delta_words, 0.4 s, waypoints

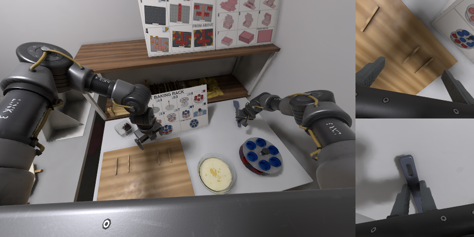R 457 726 534, 6 95 29, -98 0 18, 20. L -137 576 290, 0 100 0, 73 0 68, 110. Base. Head -3 53. Camera 1508, 0 80 60, 100 0 0

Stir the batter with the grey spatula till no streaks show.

R left 35 up 90 near 54 tipnear 10 cw 2 tipleft 3 close 20 L near 1 B500500500
